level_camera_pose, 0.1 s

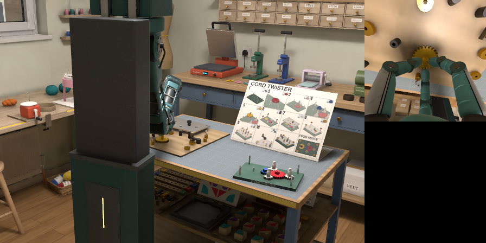R -77 596 1792, 0 100 0, 62 0 -78, 19, tips 0 -18 152, 15 9 153, -16 9 153. Base. Camera 651, 1 29 96, 100 -2 0
R481649698500600500562500422019t500500500i500500500m500500500 B500500500

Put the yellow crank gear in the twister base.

R481653698500600500562500422010t500505500i495497500m504497500
